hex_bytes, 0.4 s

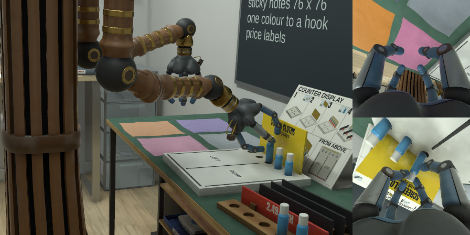R 340 433 1618, 76 62 17, -16 -7 98, 17, tips 0 -19 178, 45 0 179, 0 17 182, -32 0 179. L 40 370 1926, 0 100 0, 100 0 9, 60, tips 0 40 179, 40 0 179, 0 -40 179, -40 0 179. Base. Camera 548, 1 23 97, 100 -4 0

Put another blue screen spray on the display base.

8117EB80F7BB7E785BFD0800800800800800800800800800800800800800800800800800800B10800800800800800800800800800800800800800800800
